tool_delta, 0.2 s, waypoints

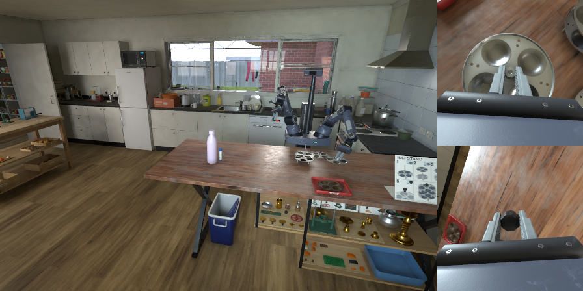R 515 535 2179, -35 80 -49, -31 40 87, 30. L 1023 809 1893, -59 75 -30, -46 0 89, 17. Base. Camera 894, 0 34 94, 100 0 0

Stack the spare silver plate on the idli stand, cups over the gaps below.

R500500500500500500470 L502499498500500500483
